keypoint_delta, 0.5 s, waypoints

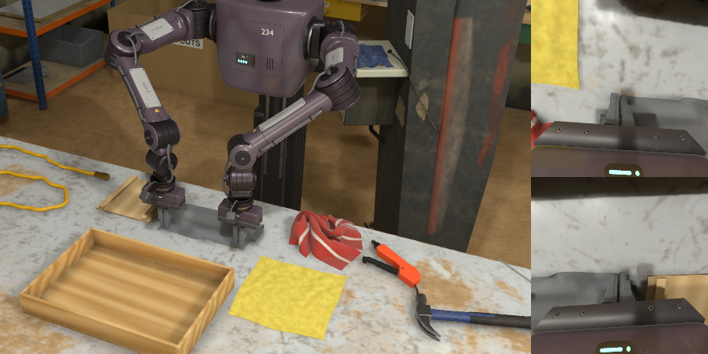R -246 1100 1512, 0 100 0, -95 0 32, 2. L -33 1100 1435, -1 100 0, -94 -1 34, 2. Base. Camera 1114, 2 53 85, 100 -3 0

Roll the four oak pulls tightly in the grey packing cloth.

R500500499510501498491501505 L500501500491500503510500496
